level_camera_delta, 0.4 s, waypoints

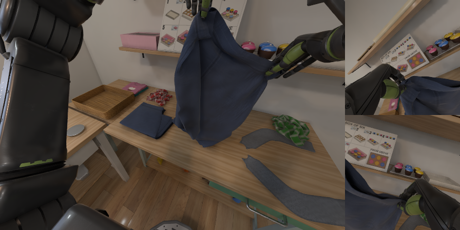R 295 122 352, -20 85 49, 54 -32 78, 0, tips 15 40 125, 22 51 126, 5 51 126, -12 47 122, -28 49 109. L 82 -9 396, 9 91 41, -22 42 -88, 0, tips 15 -47 123, 21 -63 125, 4 -62 125, -13 -57 122, -28 -59 110. Base. Head 20 40. Camera 1407, 0 65 76, 100 0 0

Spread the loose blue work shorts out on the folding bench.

R510454485496496481500t505534482i496479490m501489495r500500500l500500500 L496504503500505500499t504473484i499518493m501508497r500499500l500500500
